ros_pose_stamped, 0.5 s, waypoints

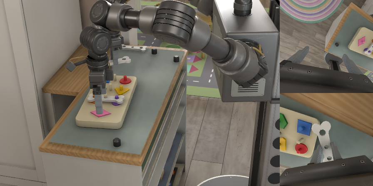R 550 -285 95, 0 0 -100, 37 -93 0, 29. L 541 330 259, 0 0 -100, 0 -100 0, 110. Base. Camera 366 1593 1024, 3 -86 -51, -100 -2 -4
right_pose: {position: {x: 0.5497, y: -0.2845, z: 0.0945}, orientation: {x: 0.982, y: 0.187, z: 0.001, w: 0.002}}
right_gripper: {position: 0.0291}
left_pose: {position: {x: 0.5406, y: 0.3298, z: 0.2588}, orientation: {x: -1.000, y: 0.000, z: 0.000, w: 0.000}}
left_gripper: {position: 0.1100}
base: {forward: 0.0000, left: 0.0000, turn_left: 0.000}

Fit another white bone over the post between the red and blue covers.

right_pose: {position: {x: 0.5447, y: -0.2109, z: 0.1067}, orientation: {x: 1.000, y: -0.016, z: 0.002, w: -0.002}}
right_gripper: {position: 0.0201}
left_pose: {position: {x: 0.5405, y: 0.3304, z: 0.2588}, orientation: {x: -1.000, y: 0.000, z: 0.000, w: 0.000}}
base: {forward: -0.0001, left: 0.0000, turn_left: 0.000}
